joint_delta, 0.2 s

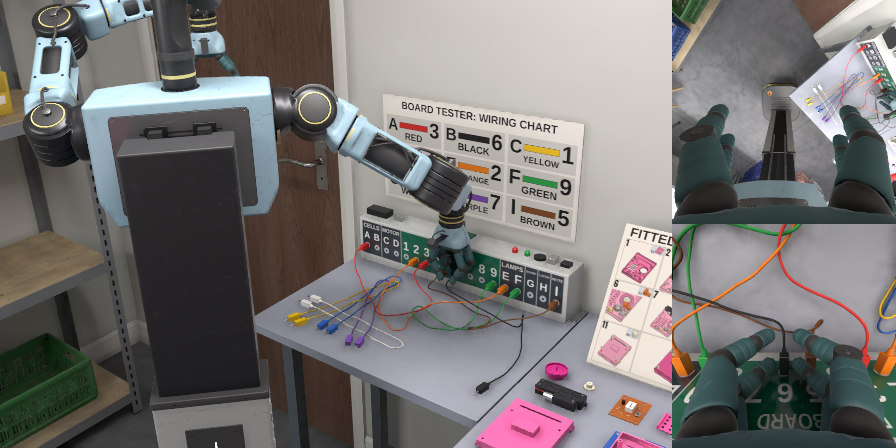R joints -27 55 12 82 60 -69 -58, 295 -560 62, 1 0 -100, 72 69 1, 17, tips 19 -17 131, 19 17 131, -19 17 131, -19 -17 131. L joints 121 9 -91 82 -60 98 -15, 411 -32 530, 0 0 -100, 0 -100 0, 112, tips 19 66 131, 19 -66 131, -19 -66 131, -19 66 131. Torso joints 863. Base. Camera -1315 -151 936, 91 -8 -40, -11 -99 -5

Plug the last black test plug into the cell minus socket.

R454509548544511479523501t500500500i500500500m500501500r500500500 L500499500498500500500500 B500500500
